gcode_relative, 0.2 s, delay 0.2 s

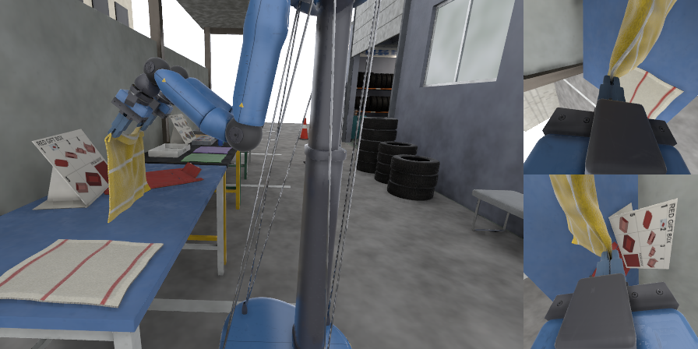R 534 -111 1126, 61 2 -79, 79 -1 61, 6. L 533 89 1126, 61 2 -79, -79 0 -61, 4. Base. Camera 89 928 1232, 0 -97 -26, -100 -1 3

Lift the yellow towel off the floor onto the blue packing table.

T1 G91 G1 X0.0 Y0.0 Z0.0 A0.0 B0.0 C0.0 S6.4
T2 G91 G1 X0.0 Y0.0 Z0.0 A0.0 B0.0 C0.0 S0.0
M100 (base) 14.0 1.4 0.0
